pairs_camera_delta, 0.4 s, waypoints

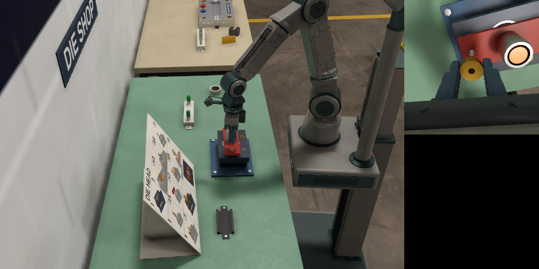R 110 9 1606, 3 79 62, 15 -61 78, 29. Base. Camera 1155, -3 -79 -62

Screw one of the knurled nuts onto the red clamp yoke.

position x=+0 y=+3 z=+2 rotation rx=-0.1 ry=+0.1 rz=+0.3 grip=-29 | base forward=+0 left=+0 turn_left=+0.0
